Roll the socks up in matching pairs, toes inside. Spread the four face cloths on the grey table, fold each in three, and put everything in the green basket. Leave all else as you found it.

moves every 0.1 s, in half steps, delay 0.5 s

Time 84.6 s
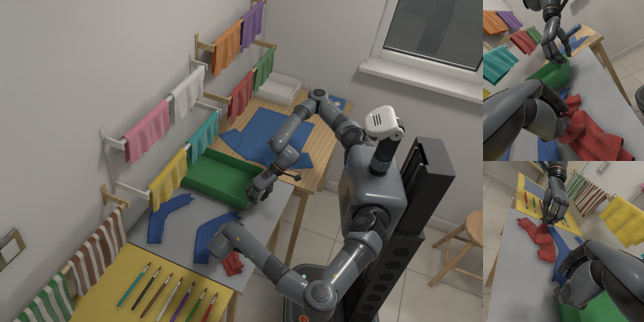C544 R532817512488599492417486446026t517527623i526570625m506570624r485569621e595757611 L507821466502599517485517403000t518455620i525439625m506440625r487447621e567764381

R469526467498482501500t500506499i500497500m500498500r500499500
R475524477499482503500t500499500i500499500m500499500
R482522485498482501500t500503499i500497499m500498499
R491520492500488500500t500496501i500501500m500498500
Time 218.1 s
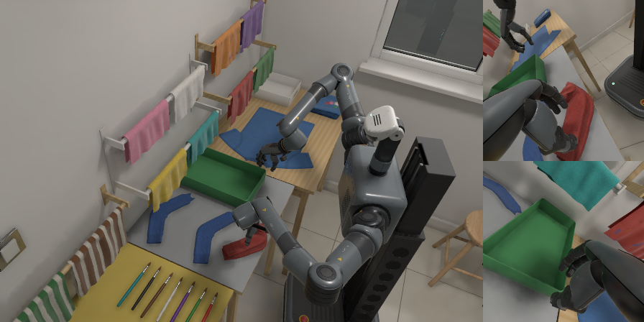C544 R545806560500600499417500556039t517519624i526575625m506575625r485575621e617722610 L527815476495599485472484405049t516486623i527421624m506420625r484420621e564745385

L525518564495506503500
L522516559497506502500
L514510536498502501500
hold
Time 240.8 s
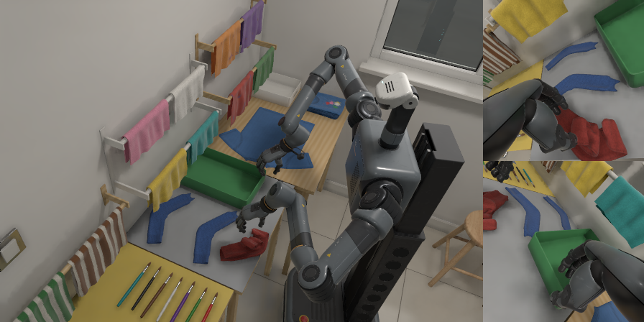C544 R547810553500600500401500489035t517521624i526572625m506572625r485573621e609703613 L526810480511599501599489501045t517484624i526423625m506423625r485423621e565755390

L495516491499464498500e495518519
L495516491499464498500
L496516493499464498500
L498518492499464498500
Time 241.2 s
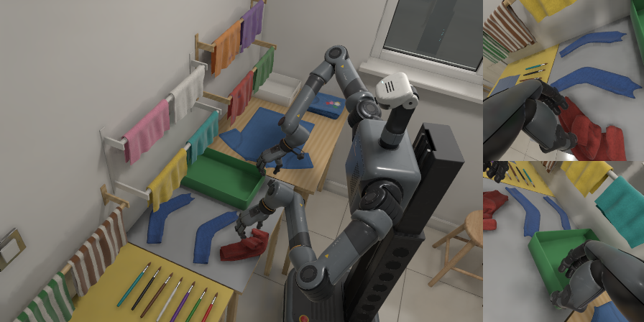C544 R547810553500600500401500489035t517521624i526572625m506572625r485573621e609703613 L525814478511599505594488531045t517484624i526423625m506423625r485422621e565760394

L497518495500464500500
L498516497502464499500
L498518497501466497500
L498520497499464498500e501518525
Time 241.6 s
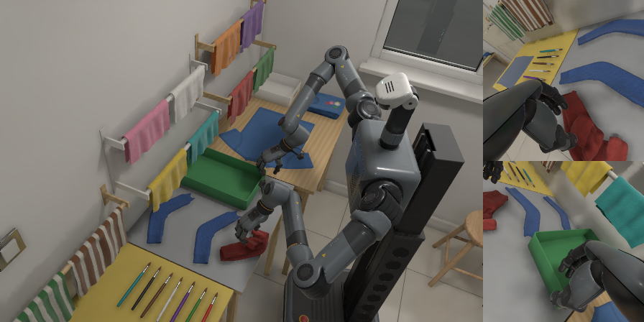C544 R547810553500600500401500489035t517521624i526572625m506572625r485573621e609703613 L524817476511599507584487553045t517484624i526423625m506423625r485422621e564765399

L501520497499470498500
L502522499500482500500
L500524500500492500500
L500524500500494500500
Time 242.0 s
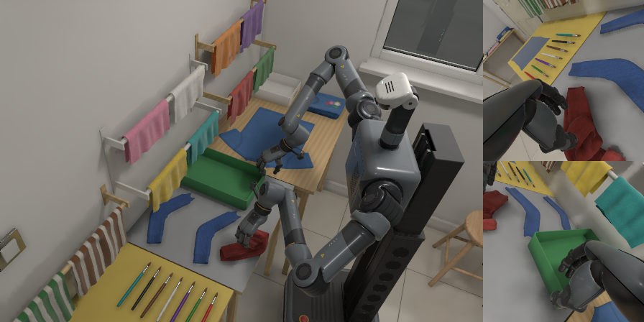C544 R547810553500600500401500489035t517521624i526572625m506572625r485573621e609703613 L523821475509599511563486576045t517484624i526423625m506423625r485422621e566770403

L500524500500494500500
L501526502500494500500
L501522502
L502512499
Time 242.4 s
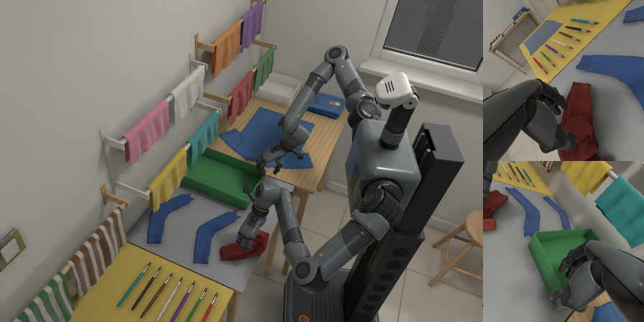C544 R547810553500600500401500489035t517521624i526572625m506572625r485573621e609703613 L523826475508599512553486584045t517484624i526423625m506423625r485422621e566773407

hold
hold
hold
L501502502495500503500t500499500r500501500
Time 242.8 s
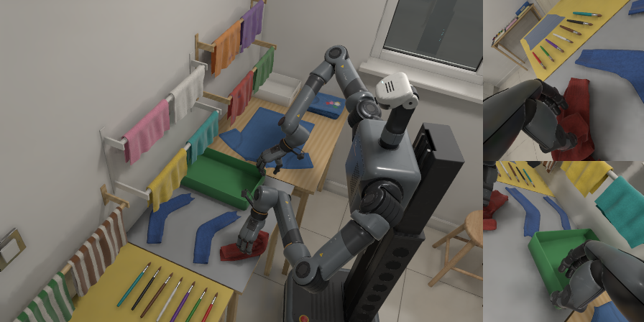C544 R547810553500600500401500489035t517521624i526572625m506572625r485573621e609703613 L523831475508599512550486586045t517484624i526423625m506423625r485422621e567775408

L503506505490500506500t500496500i500503500m500503500r500503500
Li500502500m500502500r500505500
L501502502497498502500t501487498i499507499m500504499r501506500
Lt500496500i500504500m500504500
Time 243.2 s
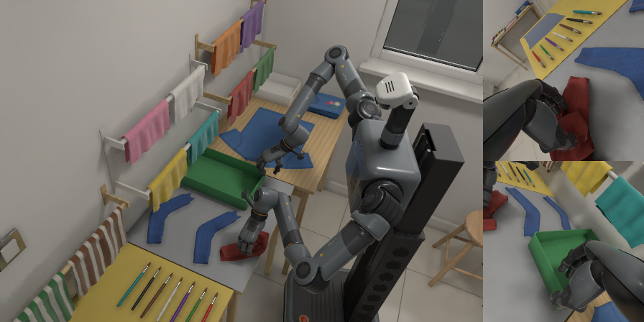C544 R547810553500600500401500489035t517521624i526572625m506572625r485573621e609703613 L523832475507599512550486586045t517484624i526423625m506423625r485422621e568776408

L500500500498500501500t500496500i499507500m500508500r500506500
Lt500498500i500503500m500510500r500505500
L500500500498500501500t500494500i499506500m500507500r501508500
Lt500490500i499509500m500505500
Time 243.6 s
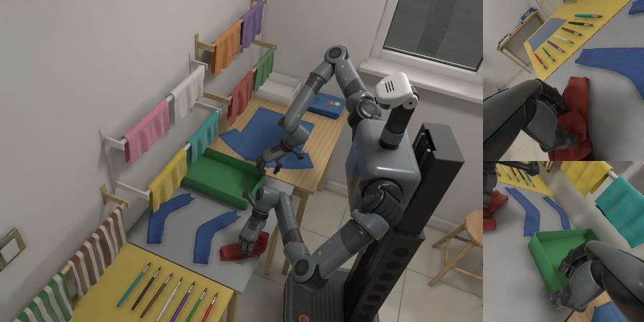C544 R547810553500600500401500489035t517521624i526572625m506572625r485573621e609703613 L524833476505600507549492587037t517479624i526426625m506425625r485426621e567776410

L503500501498500501500t500497500i500504500m500505500r501506500
Lt500496500i500505500m500505500r501506500
L500500500498500501500t500496500i500505500m500505500r501506500
Li500504500m500505500r501506500
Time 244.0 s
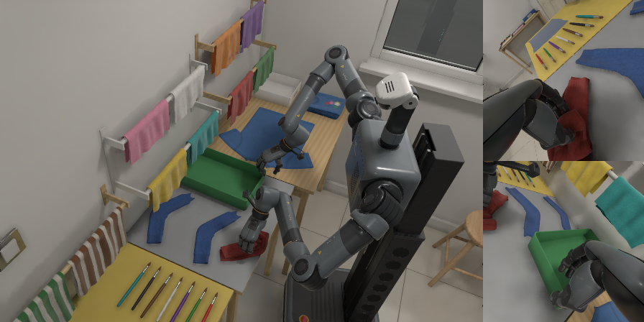C544 R547810553500600500401500489035t517521624i526572625m506572625r485573621e609703613 L524833476504600506549493587022t517472624i525433624m506435625r486434621e567776411

Lt500495500i500505500m500505500r501506500
Lt500495500i500505500m500506500r501506500
Lt500495500m500506500r501506499
L501496502t500495500i499506500m500506500r501506499
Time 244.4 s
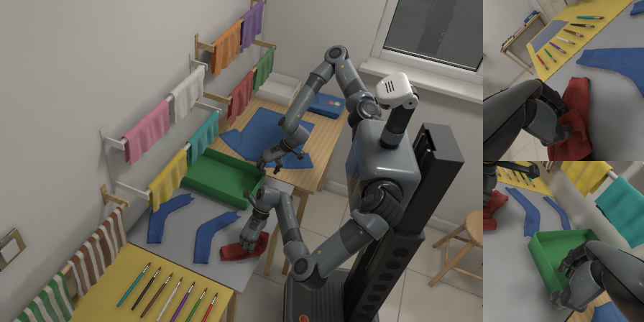C544 R547810553500600500401500489035t517521624i526572625m506572625r485573621e609703613 L524833475503600505550494587012t517468624i525439625m506440625r486441621e567776411

L503494505498500501500t500494500i499506500m500506500
L505490509497500502500t500492499i499507499m500506499e488492507
L508486509497500502500t501489497i499507498m500505498e481484507
L510480513497500502500t503474490i499515494m500510495e468468505
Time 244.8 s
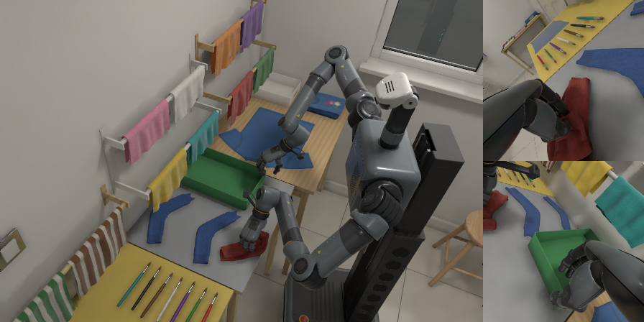C544 R547810553500600500401500489035t517521624i526572625m506572625r485573621e609703613 L524833476503600504549495587001t517463624i524444625m506447625r487449621e567776411

L512476516497500502500t505463483i498521491m500513493e457452509
L513474518t506460480i498523489m500514492e452444514
L513474518498500501500e458446515
L509482511e475468512
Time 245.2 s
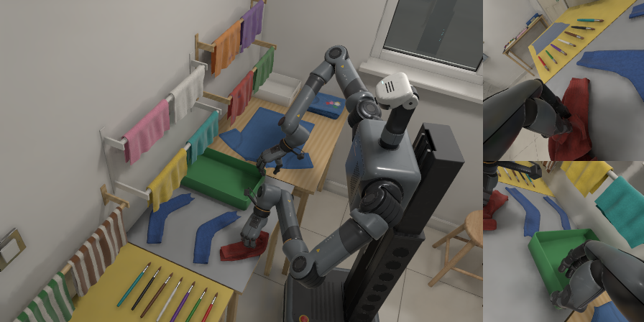C544 R547810553500600500401500489035t517521624i526572625m506572625r485573621e609703613 L525830477502600502549497587000t516463625i524447626m506448627r487452621e564775413

Lt506461481
L500500500499500498500
hold
L500500500
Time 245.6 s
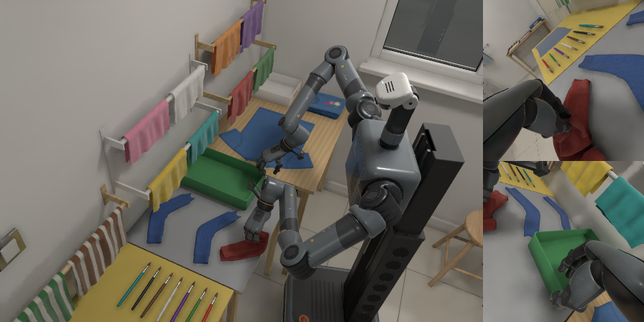C544 R547810553500600500401500489035t517521624i526572625m506572625r485573621e609703613 L527825481500600501550500587000t516462625i524448625m506449626r487452621e555764415

L501500502
L511498515503502498500
L522498529505504497500
L525498532505506497500e497504518
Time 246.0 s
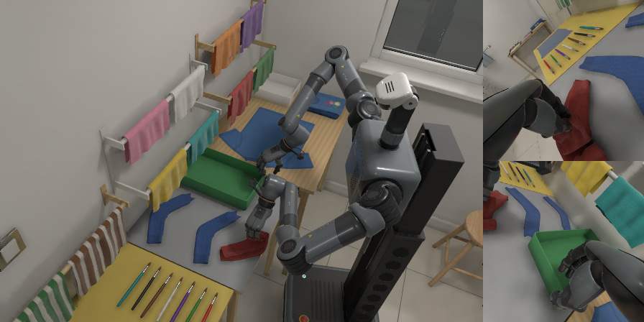C544 R547810553500600500401500489035t517521624i526572625m506572625r485573621e609703613 L528824481500600500550500587000t516462625i524448625m506448626r487452621e554762416

L522500529505504497500e496500514
L516502523507502496500
L514506520507502496500
L514512517507500496500
L511518515507500496500
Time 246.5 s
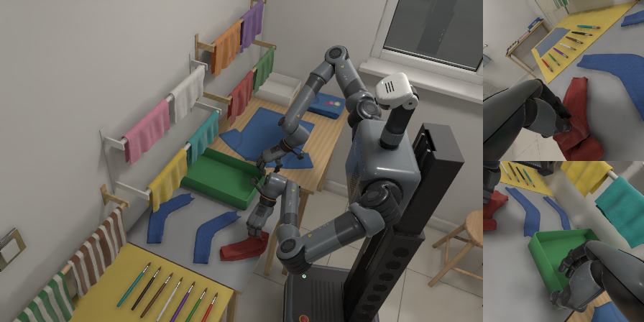C544 R547810553500600500401500489035t517521624i526572625m506572625r485573621e609703613 L531824486502600502551497586000t516462625i524448625m506448626r487452621e553763419

L509522511507500496500
L507522508507500496500
L503514505
hold
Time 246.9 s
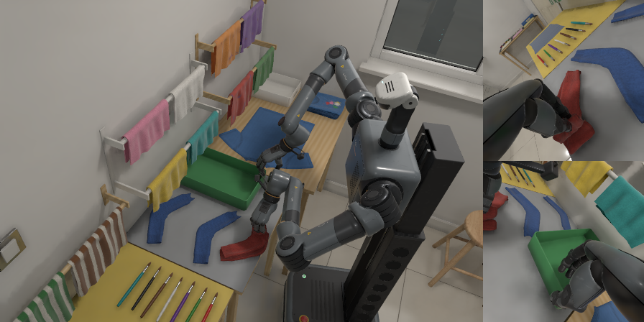C544 R547810553500600500401500489035t517521624i526572625m506572625r485573621e609703613 L534825491505600507553491584000t516462625i524448625m506448626r487452621e554765421

L502500499
hold
hold
L497504495510500494500
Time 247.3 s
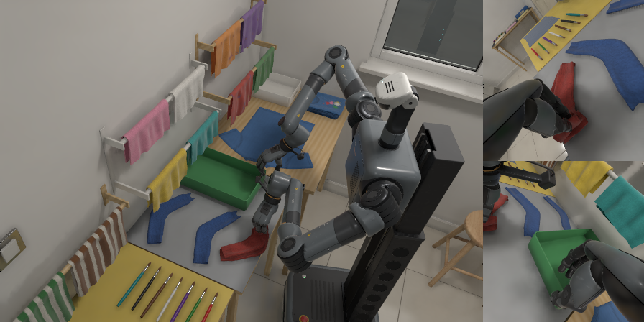C544 R547810553500600500401500489035t517521624i526572625m506572625r485573621e609703613 L536830493508599512552486584000t516462625i524448625m506448626r487452621e555767421

L494508490518500487500
L494508490521500485500
L495506491522500487500t506462481
Lt504471487i499516493m500509494r500497501
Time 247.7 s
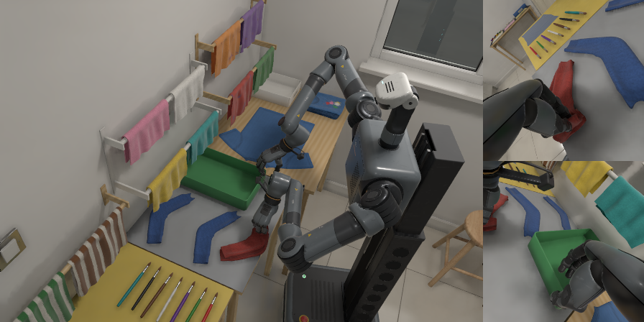C544 R547810553500600500401500489035t517521624i526572625m506572625r485573621e609703613 L536830493508599512552486584000t516462625i524448625m506448626r487452621e555767421

Lt502484495i499508497m500504497
L501498502t501501499i500496499m500494499r499493500
L501496502498500501500t501497499i500500499m500500498r500497500
L503496501t501503498i501495498m500495498r499493500
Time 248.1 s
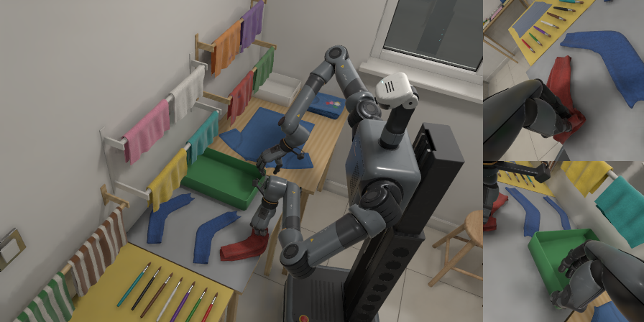C544 R547810553500600500401500489035t517521624i526572625m506572625r485573621e609703613 L536831492517595527550468580000t516462625i524448625m506448626r487452621e558767412

L504498502498500501500t501500499i500499499m500499499r500497500
L504498502498500501500t501506498i501493498m500492499r499493500
L501498502497500502500t500504500i500497500m500497500r500496500
L501502502497500502500t500508500i501492500m500492500r499492500
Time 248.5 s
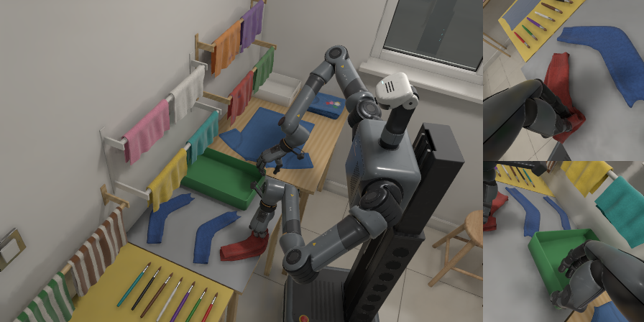C544 R547810553500600500401500489035t517521624i526572625m506572625r485573621e609703613 L536831492518594528550467580000t516462624i524445625m506445626r487448621e558767411

L501506502497500502500t500505501i500496501m500496501r500495500
L501510502497500502500t500509501i501492501m500491501r499491500
L503514501497500502500t500503500i500497500m500497500r500497500e496500509
L503518501497500502500t500507500i501493500m500493500r499493500
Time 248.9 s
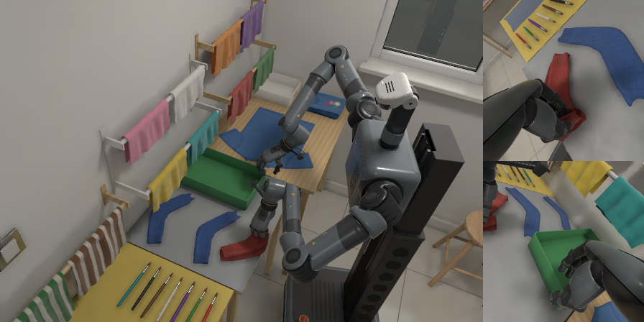C544 R547810553500600500401500489035t517521624i526572625m506572625r485573621e609703613 L536831492517595527550468580007t517464623i525441624m506441624r486442621e558767413

L501518502497500502500t500508500i501492500m500493500r499492500
L500512500m500493500
Li501493501m500493501
Li501493501m500493501
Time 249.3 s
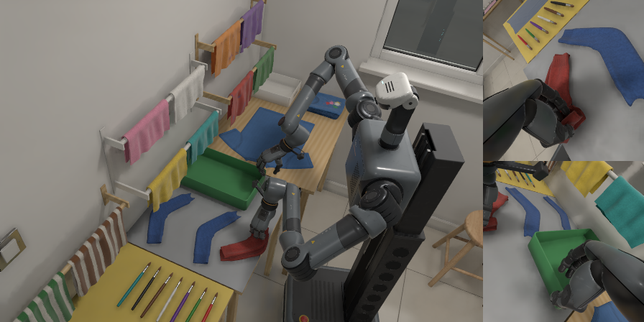C544 R547810553500600500401500489035t517521624i526572625m506572625r485573621e609703613 L536832493515596524551471581022t517472624i525434625m506433625r486434621e558767414

L499506498500500500500i501492501
Lm500494501
Li501492501
Lm500495501
